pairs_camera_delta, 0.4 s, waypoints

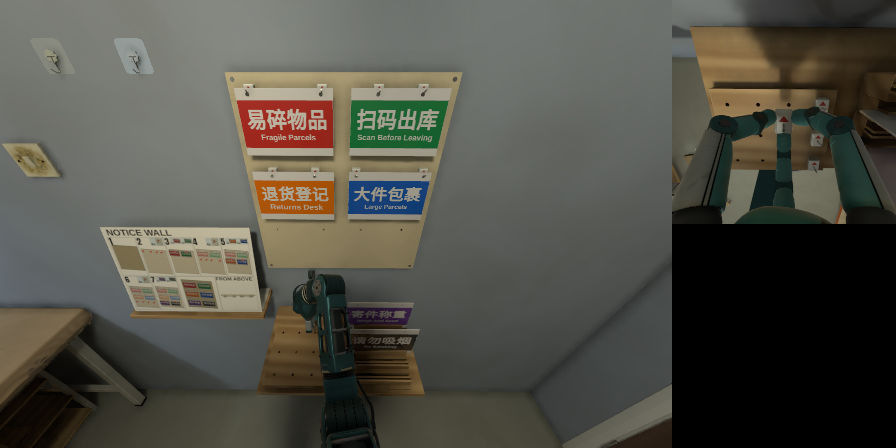R -80 311 728, -1 77 64, 87 33 -38, 20, tips 0 -19 152, 16 9 152, -16 9 151. Base. Head 86 33. Camera 734, 0 -84 -54

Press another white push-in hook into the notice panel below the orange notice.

position x=-15 y=-33 z=-14 rotation rx=+13.1 ry=-0.5 rz=+0.2 grip=+1 thumb thumb_x=+0 thumb_y=+30 thumb_z=-19 index index_x=-36 index_y=-21 index_z=-31 middle middle_x=+35 middle_y=-20 middle_z=-28 | base forward=+0 left=+0 turn_left=+0.0
